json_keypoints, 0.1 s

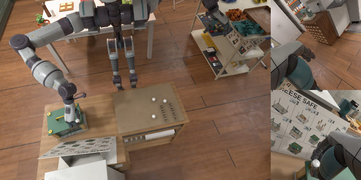R 746 -343 185, -1 1 -100, 96 -29 -1, 18, tips 22 37 153, 34 75 155, 9 76 154. L 267 739 409, 0 1 -100, -38 -93 -1, 119, tips 22 14 152, 30 -130 154, 6 -130 154. Base. Camera 1173 58 1210, -52 3 -86, 12 99 -4
{"right": {"points": [747.2, -344.9, 305.1, 727.8, -337.8, 185.3, 764.4, -349.0, 184.8], "thumb": [21.5, 37.1, 152.9], "index": [33.6, 75.2, 154.9], "middle": [8.8, 76.4, 154.2]}, "left": {"points": [267.2, 738.0, 529.4, 240.3, 675.1, 408.8, 293.1, 803.7, 410.0], "thumb": [21.5, 13.6, 151.9], "index": [29.9, -129.6, 153.6], "middle": [5.8, -130.1, 154.5]}, "base": [0.0, 0.0, 0.000]}

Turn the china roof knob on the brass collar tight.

{"right": {"points": [746.4, -343.0, 303.9, 737.0, -335.2, 184.0, 754.4, -351.1, 183.9], "thumb": [22.5, 49.0, 149.5], "index": [32.1, 67.5, 152.4], "middle": [8.2, 69.7, 152.2]}, "left": {"points": [267.5, 738.1, 529.4, 240.7, 675.1, 408.8, 293.5, 803.7, 410.0]}}
